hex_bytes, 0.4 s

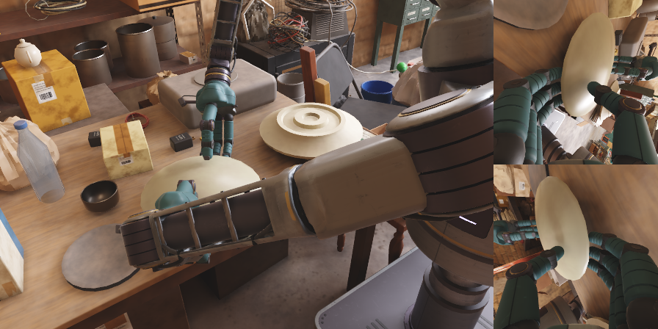R -144 670 986, -10 65 -75, 8 76 64, 54, tips 0 -43 232, 37 39 235, 0 39 235, -37 39 235. L -169 670 699, 2 64 77, 2 -77 64, 55, tips 0 43 232, 37 -39 235, 0 -40 235, -37 -39 235. Camera 749, -3 58 81, 100 5 0

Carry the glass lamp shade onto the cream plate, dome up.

7FD7F9812800800800D3C8008B88008007F67F780082580380080D7F4801805811800800800D0B8007488008007F17F58007CA8068007E0802
